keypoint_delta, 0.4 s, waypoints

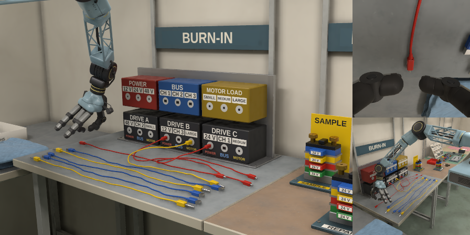R -381 418 1825, -34 93 17, -62 -8 -78, 18, tips 0 -22 158, 30 125 157, 0 20 160, -30 125 157. Camera 1330, -1 20 98, 100 3 0

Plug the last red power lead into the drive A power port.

R486518510493500495501501500t500500500i500499500m500500500r500499500
